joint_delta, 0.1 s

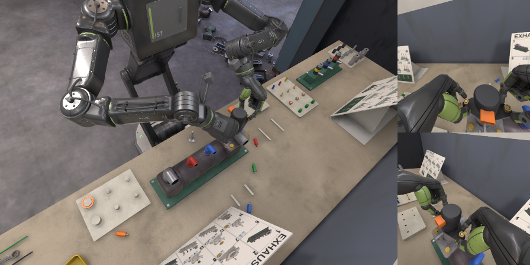R joints 72 38 -68 95 83 -58 30, 523 -42 216, -23 38 -90, 86 51 0, 10, tips 15 29 125, 15 64 126, 7 44 68, -10 40 61, -21 39 55. L joints 69 31 -70 116 34 -94 111, 519 58 215, 23 -38 -90, -86 -50 0, 8, tips 14 -30 124, 16 -64 126, 6 -44 68, -9 -40 60, -21 -40 54. Torso joints 443. Base. Camera 769 -378 821, -40 35 -85, 58 81 6

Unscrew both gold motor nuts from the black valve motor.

R500500500500499500501501t500500500i499501500m499500505r500500501l500500501 L500499500499501500499501t500501500i499499500m500501503r500500503l500500502 B500500500
